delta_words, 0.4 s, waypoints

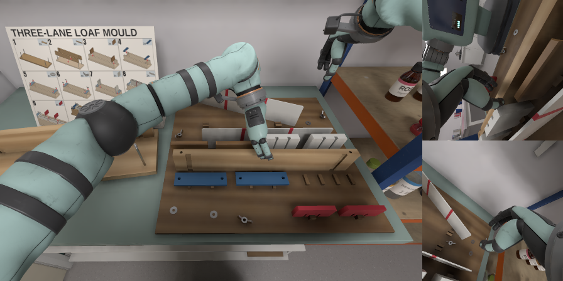R 268 235 414, 0 100 0, 17 0 98, 36, tips 13 15 104, 17 64 105, 3 63 105. L 130 370 287, 45 89 0, 0 0 100, 28, tips 12 -19 104, 18 -59 105, 3 -60 105. Base. Head 0 40. Camera 466, 0 76 65, 100 0 0

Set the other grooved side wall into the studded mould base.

R open 1t500500500i500501500m500501500 L down 37 near 1 open 1t500500500i500500500 B500500500 E500500
